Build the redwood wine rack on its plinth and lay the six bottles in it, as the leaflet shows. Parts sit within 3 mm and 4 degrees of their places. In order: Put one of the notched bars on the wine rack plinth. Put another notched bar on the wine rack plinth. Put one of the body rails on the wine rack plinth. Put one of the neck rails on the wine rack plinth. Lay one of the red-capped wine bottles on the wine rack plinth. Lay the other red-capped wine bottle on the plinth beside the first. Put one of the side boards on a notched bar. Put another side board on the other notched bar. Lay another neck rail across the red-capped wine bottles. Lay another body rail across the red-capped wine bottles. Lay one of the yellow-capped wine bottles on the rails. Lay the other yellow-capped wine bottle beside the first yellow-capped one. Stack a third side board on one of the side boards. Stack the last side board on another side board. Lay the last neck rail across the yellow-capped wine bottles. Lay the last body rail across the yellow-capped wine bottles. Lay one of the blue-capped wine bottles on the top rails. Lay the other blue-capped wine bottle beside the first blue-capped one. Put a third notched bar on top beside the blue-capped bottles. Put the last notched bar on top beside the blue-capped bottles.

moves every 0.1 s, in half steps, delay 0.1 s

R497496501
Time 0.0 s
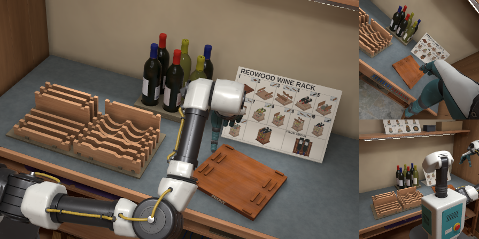C538 R550698496500600500525500597096t515488623i521606624m504606625r487607622l472604602e512699420

Rm500498500
Ri498500500m500481499r500489501l500498501
Ri496500500m500456485r500458494l502476507
Ri495500500m502444462r502436467l506446496
Rm502458456r503448447l507438468
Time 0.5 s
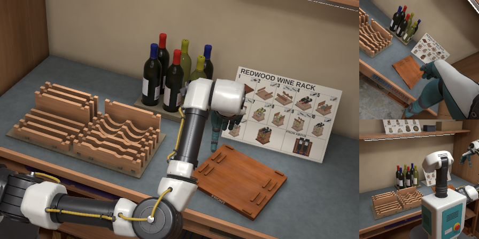C538 R550698496500600500525500597086t515488623i518605624m504573618r487578620l473590608e512699420

Ri498500500m502481468r502475456l504462454
Rl502488462
Rm500499494l500500484
Rt500501500i500499500m500500495r500501495l501500494
R499504509500496500500t500511501i499489501
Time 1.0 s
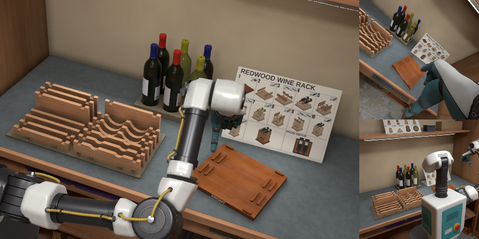C538 R550698496500600500525500597071t515488623i516605624m506543577r490539570l479539561e512699420

R502516523500490500500t500514501i500488501
R503532543499480497500t500515501i500485501
R503548560499472497500t500513500i500487500
R496562574499466497500t500513500i500487500
R487570583501460498500t500513500i500488500
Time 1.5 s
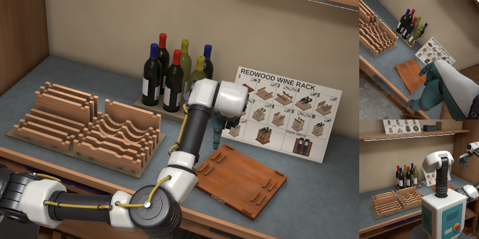C538 R551706504500600499511501599042t515507624i515585625m506543574r490540566l479539559e510692420

R478574586503458499500t500512500i500488500
R470576584503458499500t500510500i500488500
R468570573504462501500t500509500i500489500
R468558558504468501500t500509500i500495500
R476536539504480501500t500503500i500496500
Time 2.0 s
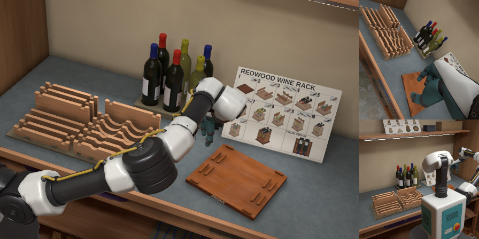C538 R546724523500600500479500598017t515523624i515568625m506543574r490540566l479539559e505673435

R485516519503490499500t500503500
Rt500503499i500494499
Rt501513496i502486496m500500498r500500497l500501498
Rt500505499i500495499m500501500r500500499l500501500
Rt500498501i499505501m500500501l500500501
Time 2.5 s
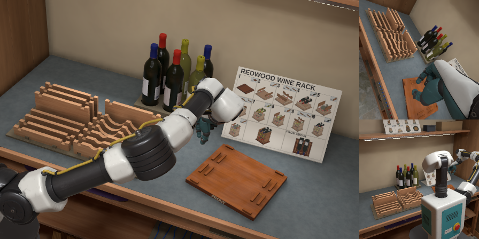C538 R544727527500600502472498596002t516533623i517557623m506543573r490540565l479539558e504670442

Rr500500501
R495496497
R493494496
hold
hold
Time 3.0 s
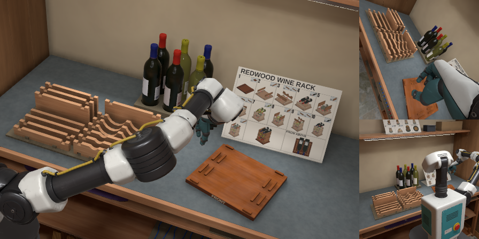C538 R544727527500600502473498596011t515529624i515565625m506543575r490540566l479539560e504670441

hold
hold
B500499502
B499497507
B499494514
B498490522
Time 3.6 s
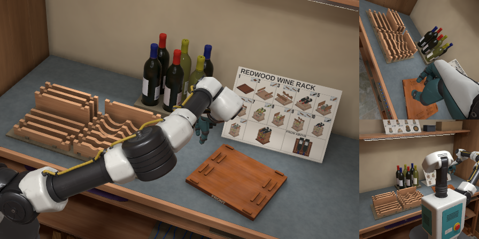C538 R543727528500600502471498596011t515528624i515565625m506543575r490540566l479539560e504670441

B498487529
B497484535
B497481541
B496478547
B496475554
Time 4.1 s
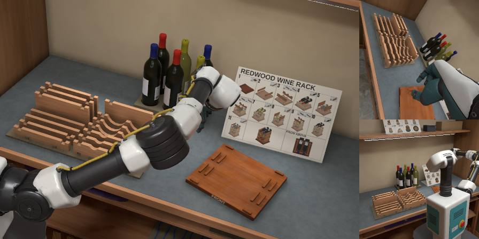C538 R540727543500600502460498592011t515528624i515565625m506543575r490540566l479539560e511670451

B496474559
B496471565
B495469569
B495467573
B495465577
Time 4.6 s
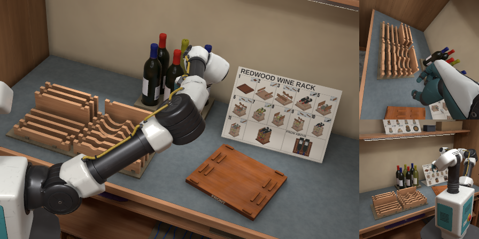C538 R529727570500600502440498580011t515528624i515565625m506543575r490540566l479539560e521670473

B495463580
B495462582
B495461584
B495461586
B495461587
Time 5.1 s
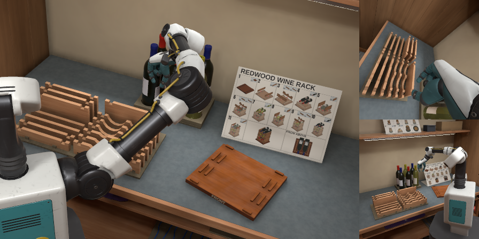C538 R506727600499600502419498559011t515528624i515565625m506543575r490540566l479539560e527670505

B495460589
B495460588
B495460588
B494461586
B494462583
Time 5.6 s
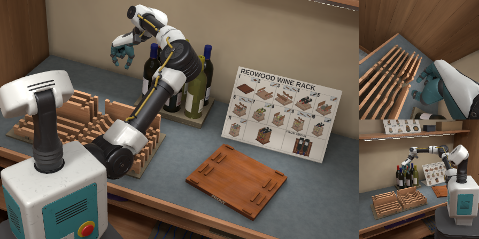C538 R472727623499600501405498530011t515528624i515565625m506543575r490540566l479539560e522670540

B495463582
R498496496500500500500 B496464579
B495466574
B495467572
B496470567
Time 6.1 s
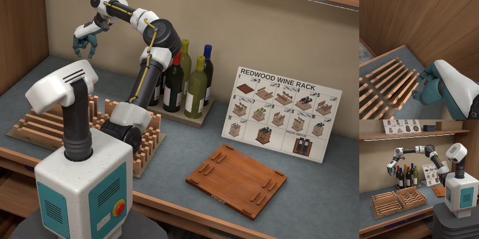C538 R437727634499600501400499502011t515528624i515565625m506543575r490540566l479539560e509670569

B496472563
B496474556
B496476552
R502496497 B496480545
B497483539
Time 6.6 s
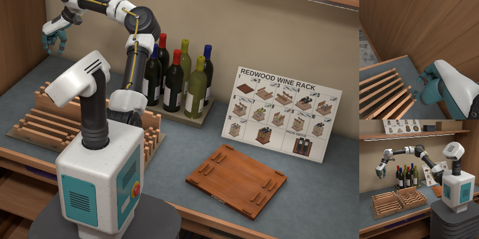C538 R410727635498600500402499481011t515528624i515565625m506543575r490540566l479539560e493670587

B497486532
B498488526
B498491519
B499494512
hold
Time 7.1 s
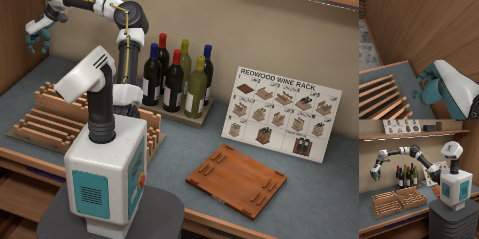C538 R397727634498600500404499471011t515528624i515565625m506543575r490540566l479539560e484670595

hold
hold
hold
hold
hold
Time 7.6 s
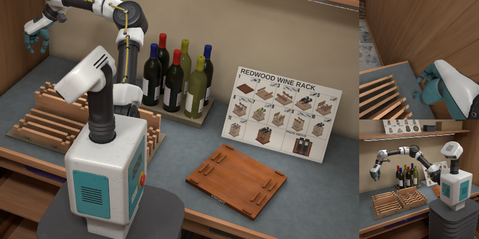C538 R397727633498600500404498471011t515528624i515565625m506543575r490540566l479539560e483670596

hold
R506500494500498500500
R513508495498496499500
R523518494497492498500
R531528494495490497500
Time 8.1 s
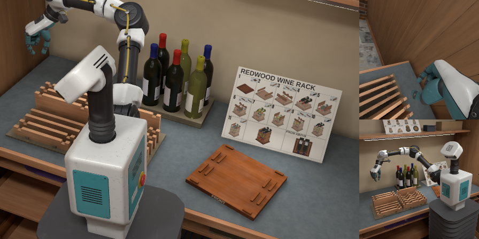C538 R398728634499600499405499469011t515528624i515565625m506543575r490540566l479539560e484671596

R534538492495486497500
R538548487493482496500
R541554482493478496500
R540560476491474496500
R537564470492472497500
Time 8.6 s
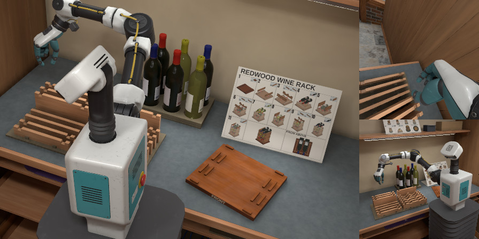C538 R407739631502600494410499456011t515528624i515565625m506543575r490540566l479539560e490682602

R532568466492468497500
R523570458494466498500e510598521
R518568455496464499500e500594514
R507566450496462502500e498610511
R499560448498462503500
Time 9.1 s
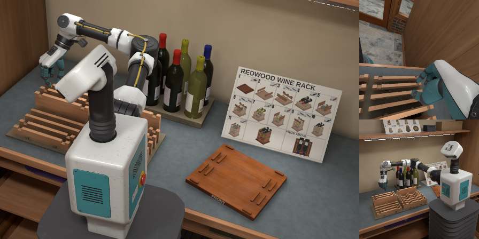C538 R412756623505599490425497434011t515528624i515565625m506543575r490540566l479539560e495705607

R491558446499462504500
R482542447501464506500
R480536448503466507500
R476532450504468508500
R475524454504470508500
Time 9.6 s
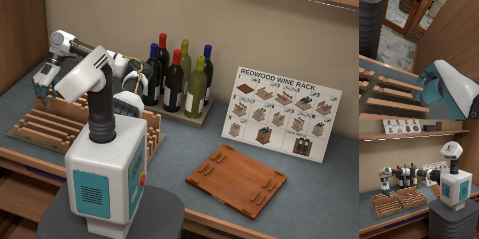C538 R409768611504600491448494415011t515528624i515565625m506543575r490540566l479539560e490729607

R476516460504474508500
R477512466503480507500
R480506472503484507500
R486504478502488504500
R493500486
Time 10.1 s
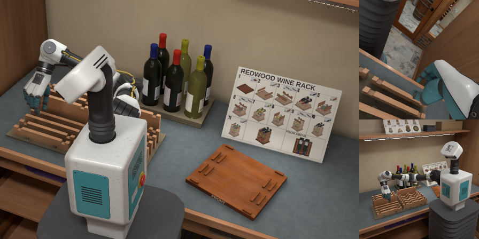C538 R403772603499600495465494406011t515528624i515565625m506543575r490540566l479539560e482742603

R498498492502498501500
hold
hold
hold
R501514498
R499534497
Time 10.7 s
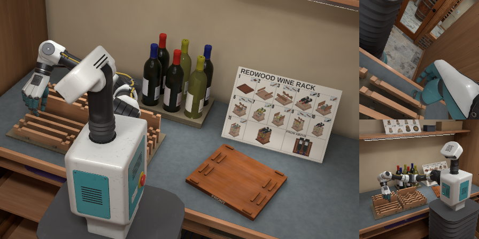C538 R403773602498600495467495406011t515528624i515565625m506543575r490540566l479539560e480744603

R499562497
R498578499
R500578500
R498566499
R501540498
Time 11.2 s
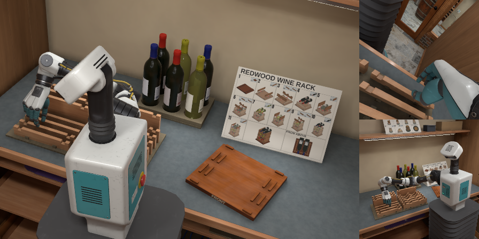C538 R402787603498600495467495406011t515528624i515565625m506543575r490540566l479539560e480751600

hold
R502500497
hold
R501496498500498500500
hold
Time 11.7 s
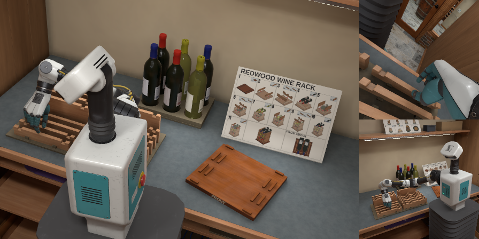C538 R402793603498600495467495406011t515528624i515565625m506543575r490540566l479539560e480754598

hold
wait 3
R499496497
hold
hold
hold
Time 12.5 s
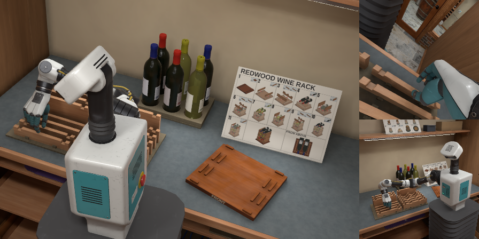C538 R402792603498600495468495406011t515528624i515565625m506543575r490540566l479539560e479755598

R501508498
R501518498
R501530498
R501532498
R501532498
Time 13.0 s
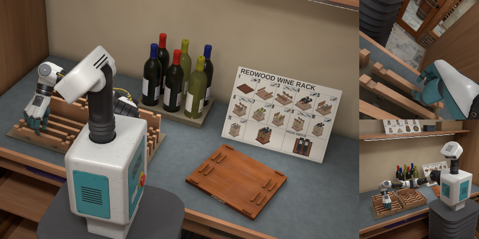C538 R402797603498600495468495406011t515528624i515565625m506543575r490540566l479539560e479756597

R501526498
R501516498
hold
R502498497
hold
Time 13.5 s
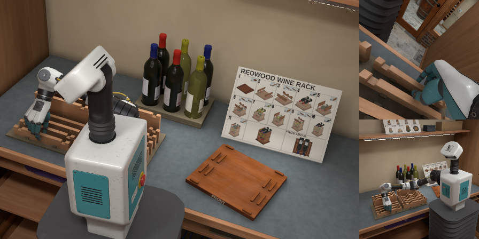C538 R402802603498600495468495406011t515528624i515565625m506543575r490540566l479539560e478760595

hold
Rt499505500i500496500
hold
Rt500505500i500495500
Rt500505500i500495500
Rt500505500i500495500
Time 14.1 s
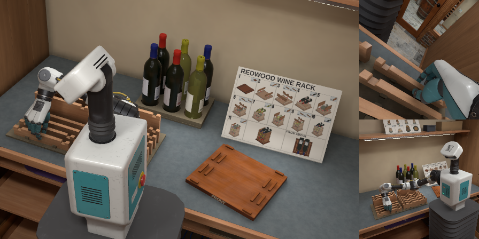C538 R402802603498600495468495406005t515533624i515561625m506543574r490540566l479539560e478759595

Rt500501500i500499500
Rt501505498i501495498m500500499r500501499l500500499
Rt501509496i501491496m500500497r500500497l501500497
Rt501510496
Rt501511497i502491497m500500497r500500497
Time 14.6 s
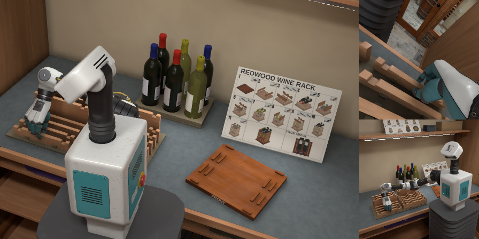C538 R402802603498600495468495406002t515534624i516559625m506543574r490540565l479539559e478759595

Rm500500497r500500497l501500497
Rm500500497
Rt501510497i501490497m500500497r500500497
Rm500500497l501499501
Rl501499501
hold
